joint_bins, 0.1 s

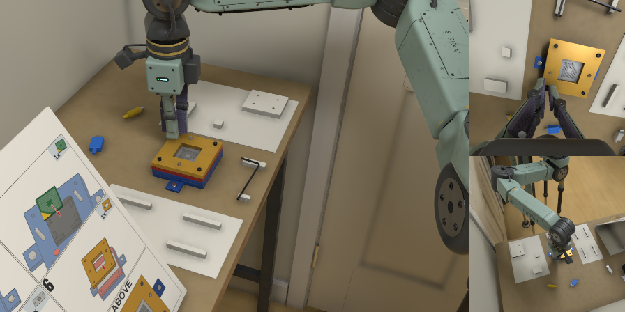R joints 82 109 -87 100 -71 90 21, 658 -250 46, -1 0 -100, 4 100 0, 6. Torso joints 546. Base. Camera 494 461 594, 6 -76 -64, -99 -10 3

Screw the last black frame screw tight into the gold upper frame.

128 127 129 126 129 130 169 0 127 128 128 128
